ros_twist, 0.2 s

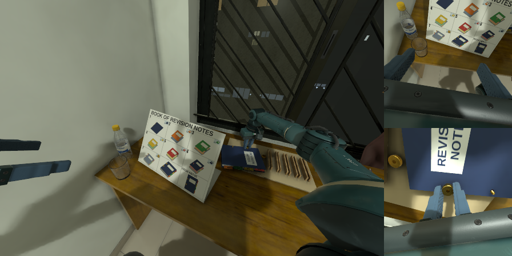R 517 -551 802, 1 0 -100, 22 98 0, 19. L 403 175 1113, 54 -56 -63, -75 -66 -5, 110. Base. Camera 112 -34 1306, 77 -32 -55, -38 -93 0

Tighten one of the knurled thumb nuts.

right_twist: {linear: {x: 0.004, y: -0.003, z: 0.000}, angular: {x: 0.01, y: -0.01, z: -2.04}}
right_gripper: {position: 0.000}
left_twist: {linear: {x: 0.000, y: 0.000, z: 0.000}, angular: {x: 0.00, y: 0.00, z: 0.00}}
left_gripper: {position: 0.110}
cmd_vel: {linear: {x: 0.000, y: 0.000}, angular: {z: 0.00}}
